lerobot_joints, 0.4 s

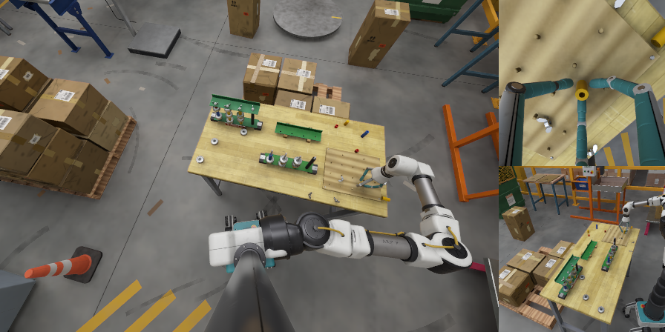R joints 82 111 -101 86 -86 71 -13, 231 -696 36, 0 0 -100, -97 22 0, 30, tips 0 -23 198, 18 11 198, -17 10 198. Torso joints 408. Base. Camera 39 -21 1047, 36 -4 -93, -13 -99 -1
{"j1.pos": 82.0, "j2.pos": 111.2, "j3.pos": -101.4, "j4.pos": 86.3, "j5.pos": -85.6, "j6.pos": 70.5, "j7.pos": -13.1, "grip.pos": 17, "thumb_x.pos": 0.0, "thumb_y.pos": -22.7, "thumb_z.pos": 198.2, "index_x.pos": 17.9, "index_y.pos": 10.6, "index_z.pos": 197.9, "middle_x.pos": -17.5, "middle_y.pos": 10.1, "middle_z.pos": 198.4, "t1.pos": 407.7, "forward.pos": 0.0, "left.pos": 0.0, "turn_left.pos": 0.0}

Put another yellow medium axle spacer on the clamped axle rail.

{"j1.pos": 82.0, "j2.pos": 111.2, "j3.pos": -101.7, "j4.pos": 86.3, "j5.pos": -85.7, "j6.pos": 70.2, "j7.pos": -13.0, "grip.pos": 18, "thumb_x.pos": 0.0, "thumb_y.pos": -23.2, "thumb_z.pos": 199.8, "index_x.pos": 19.8, "index_y.pos": 11.6, "index_z.pos": 199.8, "middle_x.pos": -20.2, "middle_y.pos": 11.5, "middle_z.pos": 199.9, "t1.pos": 407.8, "forward.pos": 0.0, "left.pos": 0.0, "turn_left.pos": 0.0}
